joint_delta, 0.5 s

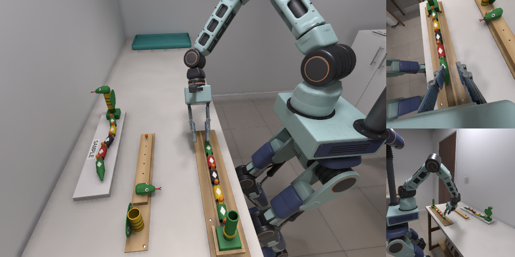R joints 64 48 44 118 1 42 63, 398 -28 76, -1 60 -80, 100 1 -1, 35. Torso joints 347. Base. Camera 478 553 589, -7 -77 -63, -100 10 -1

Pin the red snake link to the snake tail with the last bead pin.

R427627489211512682503495 B500500500
